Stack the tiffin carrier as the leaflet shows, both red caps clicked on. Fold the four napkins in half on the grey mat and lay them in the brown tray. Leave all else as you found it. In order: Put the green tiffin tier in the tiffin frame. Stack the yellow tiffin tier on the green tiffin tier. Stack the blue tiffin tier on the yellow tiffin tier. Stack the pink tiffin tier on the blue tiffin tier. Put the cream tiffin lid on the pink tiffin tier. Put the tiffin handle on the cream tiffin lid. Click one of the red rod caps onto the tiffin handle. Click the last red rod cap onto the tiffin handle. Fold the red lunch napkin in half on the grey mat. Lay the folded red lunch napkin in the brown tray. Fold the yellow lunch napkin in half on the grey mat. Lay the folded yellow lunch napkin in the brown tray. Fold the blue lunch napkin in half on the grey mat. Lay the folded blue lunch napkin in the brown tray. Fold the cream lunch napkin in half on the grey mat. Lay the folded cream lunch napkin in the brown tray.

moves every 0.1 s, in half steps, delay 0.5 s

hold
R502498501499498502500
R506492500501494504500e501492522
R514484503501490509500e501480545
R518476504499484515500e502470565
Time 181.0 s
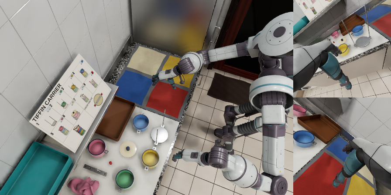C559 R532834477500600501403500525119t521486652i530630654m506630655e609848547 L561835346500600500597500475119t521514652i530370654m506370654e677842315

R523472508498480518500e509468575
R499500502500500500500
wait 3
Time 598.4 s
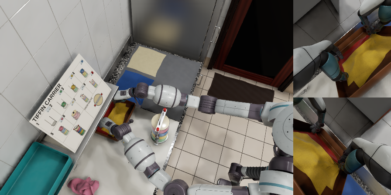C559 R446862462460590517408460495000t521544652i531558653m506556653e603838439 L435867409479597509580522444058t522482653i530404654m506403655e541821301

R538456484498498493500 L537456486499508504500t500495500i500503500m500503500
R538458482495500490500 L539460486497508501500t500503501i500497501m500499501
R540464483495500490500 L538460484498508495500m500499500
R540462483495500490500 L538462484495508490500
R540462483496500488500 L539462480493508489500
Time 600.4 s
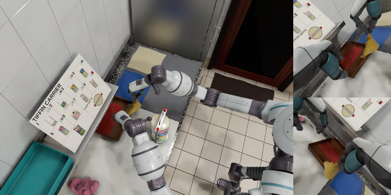C559 R484818446491599504400491499000t521544652i531558653m506556653e608833450 L467820396489599505567511427050t521477654i530407655m506407654e536805275

R503446499 L508450496
R503452499 L508454496499500497500
R503462499 L505466498
R500474500 L503474499
hold
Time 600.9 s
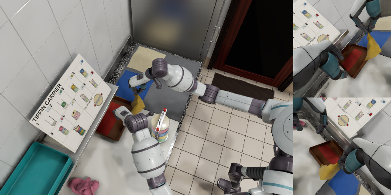C559 R486803445492600504400492499000t521544652i531558653m506556653e603825451 L469806395491599505567510427050t521477654i530407655m506407654e534798276

L500496500
R500500500
hold
hold
hold
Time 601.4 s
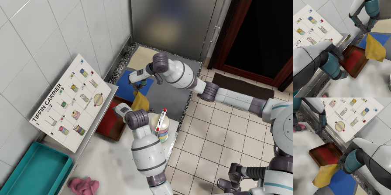C559 R487793445492600504400492499000t521544652i531558653m506556653e600818451 L471796394492600504567508426050t521477654i530407655m506407654e533792278

hold
hold
hold
hold
hold
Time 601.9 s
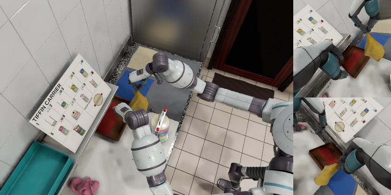C559 R487793445492600504400492499000t521544652i531558653m506556653e600817451 L471796394492600504567508426050t521477654i530407655m506407654e533792278

hold
hold
hold
hold
hold
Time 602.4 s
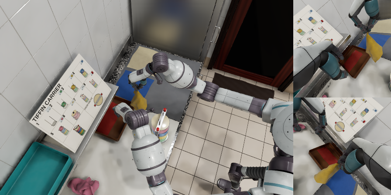C559 R487793445492600504400492499000t521544652i531558653m506556653e600817451 L470796394492600504567508426050t521477654i530407655m506407654e533792278

hold
hold
hold
hold
hold
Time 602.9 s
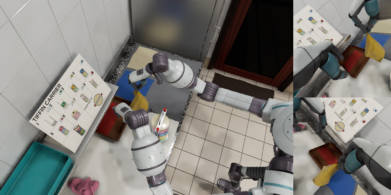C559 R487793445492600504400492499000t521544652i531558653m506556653e600817451 L470796394492600504567508426050t521477654i530407655m506407654e533792278

hold
hold
hold
hold
hold
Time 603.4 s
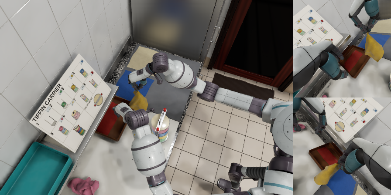C559 R487793445492600504400492499000t521544652i531558653m506556653e600817451 L470796394492600504567508426050t521477654i530407655m506407654e533792278

hold
hold
hold
hold
hold
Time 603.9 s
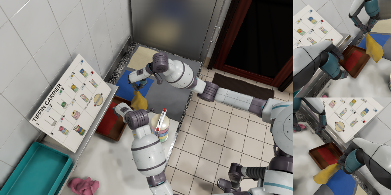C559 R487793445492600504400492499000t521544652i531558653m506556653e600817451 L470796394492600504567508426050t521477654i530407655m506407654e533792278

hold
hold
hold
hold
hold
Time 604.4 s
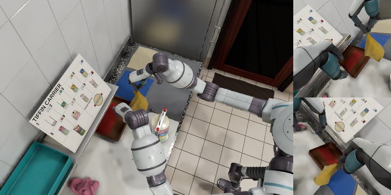C559 R487793445492600504400492499000t521544652i531558653m506556653e600817451 L470796394492600504567508426050t521477654i530407655m506407654e533792278

hold
hold
hold
hold
hold
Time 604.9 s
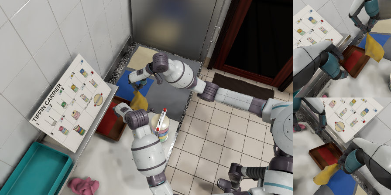C559 R487793445492600504400492499000t521544652i531558653m506556653e600817451 L470796394492600504567508426050t521477654i530407655m506407654e533792278

hold
B500498500
B499495500
B498491500
B497486500
B496482499
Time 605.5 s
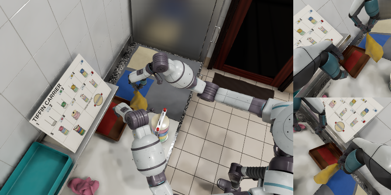C559 R487793445492600504400492499000t521544652i531558653m506556653e600817451 L470796394492600504567508426050t521477654i530407655m506407654e533792278

B495478499
B494474499
B494470500
B494468500
B493465500
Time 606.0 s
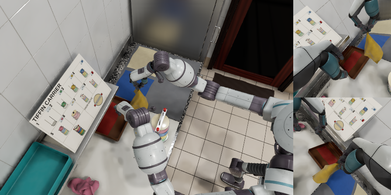C559 R489793448492600504400492499000t521544652i531558653m506556653e602817454 L473796397492600504567508426050t521477654i530407655m506407654e535792280

B492463499
B492461499
B492460499
B491459499
B491459499
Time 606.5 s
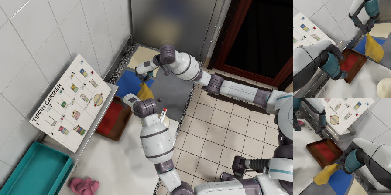C559 R498793460492600504400492499000t521544652i531558653m506556653e610817466 L481796410492600504567508426050t521477654i530407655m506407654e543792292

B491459500
B492460500
B492461499
B492463499
B492464499
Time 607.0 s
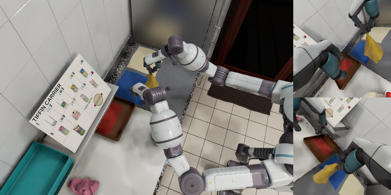C559 R510793478492600504400492499000t521544652i531558653m506556653e622817482 L493796427492600504567508426050t521477654i530407655m506407654e554792309

B493467500
B494470499
B495474500
B495477499
B496481500
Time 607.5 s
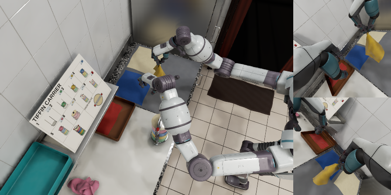C559 R522793495492600504400492500000t521544652i531558653m506556653e634817499 L505796445492600504567508426050t521477654i530407655m506407654e566792326

B497485500
B498489500
B498493500
hold
hold
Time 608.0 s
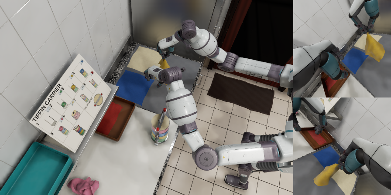C559 R530793507492600504400492500000t521544652i531558653m506556653e642817512 L513796457492600504567508426050t521477654i530407655m506407654e575792339

hold
hold
hold
hold
hold
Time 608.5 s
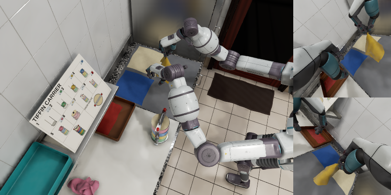C559 R533793511492600504400492500000t521544652i531558653m506556653e646817516 L516796460492600504567508426050t521477654i530407655m506407654e578792343

hold
hold
hold
hold
hold
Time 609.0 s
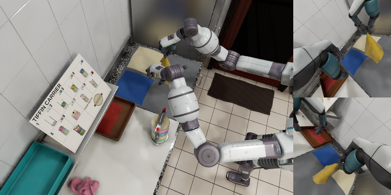C559 R533793510492600504400492500000t521544652i531558653m506556653e645817516 L516796460492600504567508426050t521477654i530407655m506407654e578792343

hold
hold
hold
hold
R504506495
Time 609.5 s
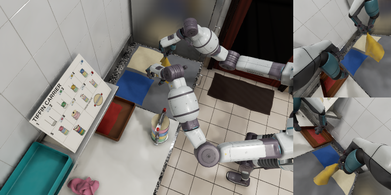C559 R533793510492600504400492500000t521544652i531558653m506556653e645817516 L516796460492600504567508426050t521477654i530407655m506407654e578792343

R508512488
R515520482500502500500
R521524476
R525532471
R529536468498502499500
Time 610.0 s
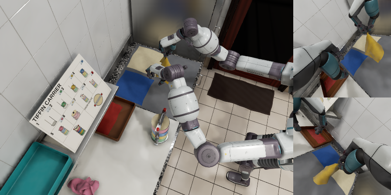C559 R533793510492600504400492500000t521544652i531558653m506556653e646817516 L516796460492600504567508426050t521477654i530407655m506407654e578792343

R531540473
R530544481498504499500
R528546499500506500500
R526548518498510499500
R523546530498510499500
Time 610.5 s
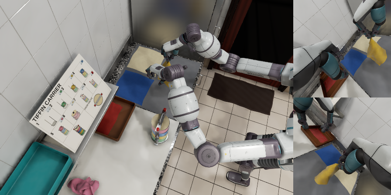C559 R537799504492600504400491501000t521544652i531558653m506556653e648824515 L516796460492600504567508426050t521477654i530407655m506407654e578792343

R522546533498510499500
R522546533501508498500
R523546531501508498500
R521546531500508500500
R522544533500510500500
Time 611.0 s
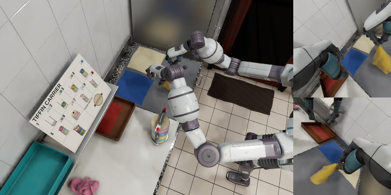C559 R545810504492600503401491507000t521544652i531558653m506556653e655835516 L516796460492600504567508426050t521477654i530407655m506407654e578792343

R522544533498510499500
R522544533498510499500
R521544535500510500500
R521542537500512500500
R521542537500512500500
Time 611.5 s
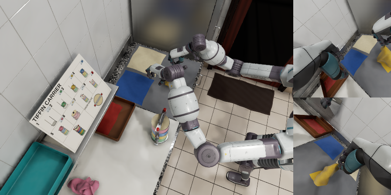C559 R550822512492600504401492514000t521544652i531558653m506556653e664843519 L516796460492600504567508426050t521477654i530407655m506407654e578792343

R520542539499512502500
R519540541500512500500
R519538541500512500500
R520540539500512500500
R521542537500512500500
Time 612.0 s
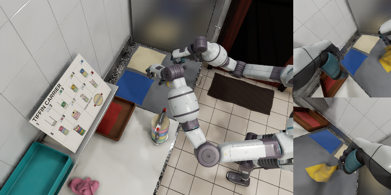C559 R555833521492600503403492523000t522544652i531558653m506556653e673850521 L516796460492600504567508426050t521477654i530407655m506407654e578792343

R519536536499510502500
R516530531499510502500
R513524524
R507516515500504500500
R503508510
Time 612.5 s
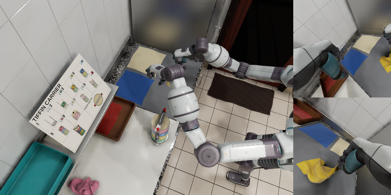C559 R560843531492600504406492533000t522544652i531558653m506556653e682856523 L516796460492600504567508426050t521477654i530407655m506407654e578792343

R501504503500502500500
hold
hold
hold
hold
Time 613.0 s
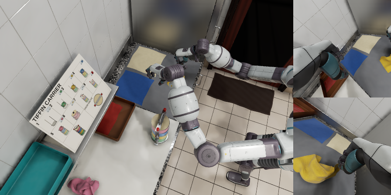C559 R563849537492600503408491539000t522544652i531558653m506556653e688859524 L516796460492600504567508426050t521477654i530407655m506407654e578792343

hold
L504510506t500496500i500504500m500503500
L510522514i500502500m500501500
R501502503 L519538524498502499500t500489498i500507499m500503499
R501502503500498500500 L525546532498504499500t500499500i500502500m500502500
R501502503 L532558541t500496499i500504499
R501500503500498500500 L535568544499504497500t500504501i500499501
R501502503501498498500 L536572547499504497500i500499500
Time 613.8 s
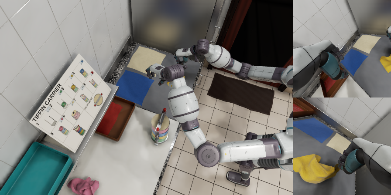C559 R564849538492600504409491539000t522544652i531558653m506556653e688859523 L516797460492600504567508426049t522477654i530407655m506407654e578792343

L536570547500506500500e506532519
R500502500500498500500 L538570548500506500500e505530521
R500500500500496500500 L537570545
R501502503 L536572547499504497500
R501500504500498500500 L536570549499506497500
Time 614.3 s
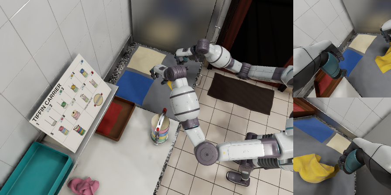C559 R564850538492600504408491538000t522544652i531558653m506556653e689859524 L523809468493600503565507424038t522470653i529413654m506410654e578799347

R501502503500498500500 L535570551499506497500
R501502503 L531568549499504497500
R501502503500498500500 L530568553
L527566556499502497500e510524542
R501502503500498500500 L525566560499504497500e513522547
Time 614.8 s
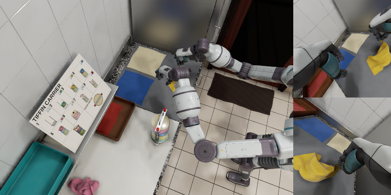C559 R564850538492600504407491536000t522544652i531558653m506556653e689859524 L532827480494600503562506422042t521473654i530411654m506410654e580808353

R501500503500496500500 L523566561499504497500e513522552
L523566561499502496500e517524555
L522566559499502496500
R499500502500498500500 L517562548
R501502503 L512562532500502500500
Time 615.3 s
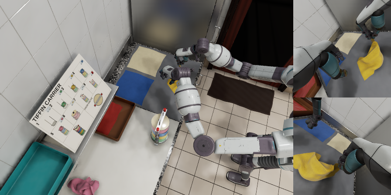C559 R564850539492600504407492534000t522544652i531558653m506556653e690859525 L540845493497600501559503419042t521473654i530411654m506410654e583816363

L505550517
L501536509
L499520502
hold
hold
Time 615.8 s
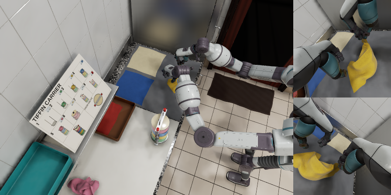C559 R564850539492600504406492532000t522544652i531558653m506556653e690859525 L545861508500600500557500418042t521473654i530411654m506410654e587822376

hold
hold
L502506501
L503514503500502500500
L503520503
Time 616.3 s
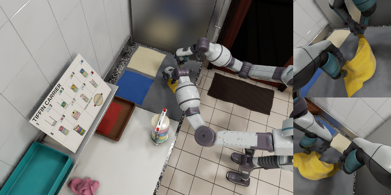C559 R565851540492600504406492532000t522544652i531558653m506556653e690859526 L546869510500600500557500418042t521473654i530411654m506410654e589825378

L503518503500504500500
L503518503
R500500500500498500500 L503516503500504500500
L501512503
hold
hold
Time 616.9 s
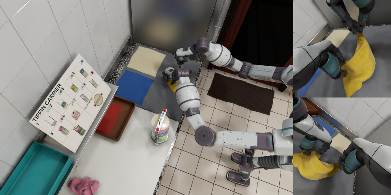C559 R565851540493600504406492532000t522544652i531558653m506556653e690859526 L546872511500600500556500417042t521473654i530411654m506410654e589827378

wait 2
L500502500
L500506500
L500508500
L500506500
L500506500
hold
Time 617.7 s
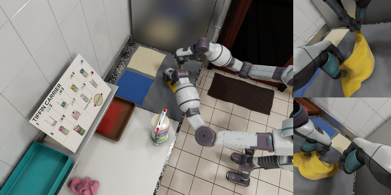C559 R565851540492600504405492531000t522544652i531558653m506556653e690859526 L547875511500600500554500416042t521473654i530411654m506410654e590828379

hold
hold
Lt500496500i500503500m500503500
L500508500t500494500i500504500m500505500
Li500504500
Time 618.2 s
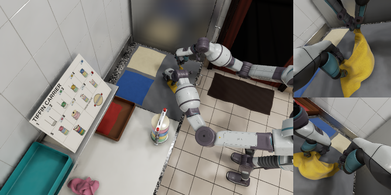C559 R565851540492600504405492531000t522544652i531558653m506556653e690859526 L547876511500600500554500416042t521473653i530411654m506410654e590828379

Lt500498499i500504500m500505500
L497506501i500504500m500505500
Li500504500
Lt501500500i500505500m500505500
L500506500i500505500m500505500
Li500505500
L501508498i500506500m500505500
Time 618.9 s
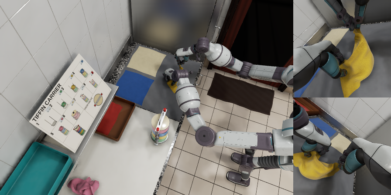C559 R565850539492600504405492531000t522544652i531558653m506556653e690859526 L547876511500600500554499416035t521471654i529415654m506415654e590828379

Li500506500m500505500
Li500507499m500505500
L501508498i500502499m500505500
Lm500505500
Lm500505500
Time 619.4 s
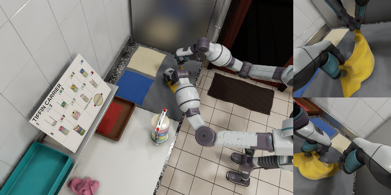C559 R565851540492600504405492531000t522544652i531558653m506556653e690859526 L547876512500600500554500416029t521471653i529420655m506423654e590828379

Lm500505500
L500506500m500505500
Lm500505500
Lm500505500
Lt501490499i500506499m500502499
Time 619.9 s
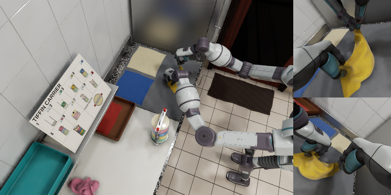C559 R565851540492600504405492531000t522544652i531558653m506556653e690859526 L547876512500600500554500416023t521471653i529424655m506430654e590829379

Lt502480496i500511497m500504497
L500508500t502473493i500516495m501506496
Lt502478494m501506497
Li500508497m501506498
Lm500507498
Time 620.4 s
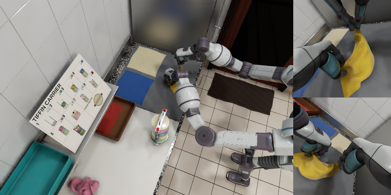C559 R565851540492600504405492531000t522544652i531558653m506556653e690859526 L547876512500600500554500416020t521471653i529424655m506437655e590828379

Lt500485495i500509497m500508497
L498508499i499510497
Lt500484495
Lt501483495
Li500511496
hold
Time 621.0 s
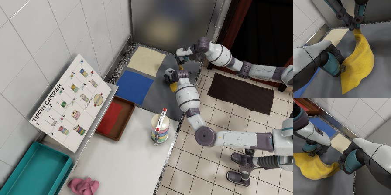C559 R565850540492600504405492531000t522544652i531558653m506556653e690859526 L547876512500600500554500416000t523456651i530434652m506440654e590829379

L498508499t501482494
hold
hold
L499506497
hold
L498508499
Li499512495
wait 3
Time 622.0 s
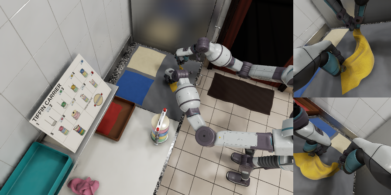C559 R565851540492600504405492531000t522544652i531558653m506556653e690859526 L547876512500600500554500416000t523456652i530435653m506440654e590829379

L498496495500498500500
L497490490500496500500
L495484490500494500500
L497478490500494500500
L497476490
L497478490500496500500
L497478490498494499500
L496478492
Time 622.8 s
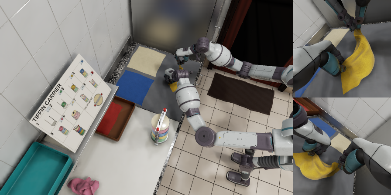C559 R565851540492600503405492531000t522544652i531558653m506556653e690859526 L547875511500600500555500417000t523456652i529435653m506440654e590828378

L498486495
L501496498500498500500
hold
hold
hold
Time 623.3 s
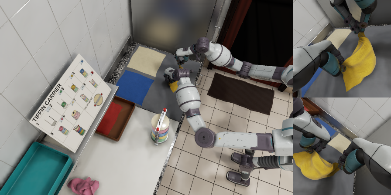C559 R565851540492600504405492531000t522544652i531558653m506556653e690859526 L546869508500600500559500419000t523456652i529435653m506440654e589827376

R500498500 L499494497
R501494498 L500486494502496501500
R499488497500498500500 L500476487502492501500
R499484496500496500500 L502470484502490501500
R499480497499494497500 L499462480501488503500
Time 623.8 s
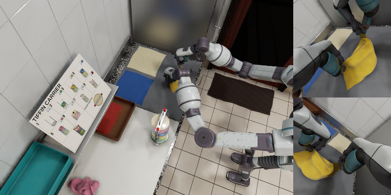C559 R565851540492600504405492531000t522544652i531558653m506556653e690859526 L546868508500600499560500420000t523456652i529435653m506440654e589826376

R501480498499494497500 L499458478501488503500e490482481
R501478498 L500456477501486503500
R500478494500496500500 L500454477501484503500
R500476494501494498500 L502456475499486502500
R499478496499494497500 L498454476499486502500
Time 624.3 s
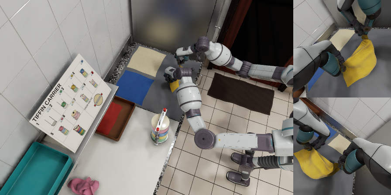C559 R564848539492600503405492529000t521544652i531558653m506556653e689858526 L546862505499600501564501423000t523456652i529435653m506440654e588825374

R499478497499494497500 L498456476500486500500
R499478496498494499500 L500458477502486501500
R499478496500494500500 L500460477502488501500
R501482496 L499466478499490502500e491482488
R501486498501498498500 L499474485500492500500
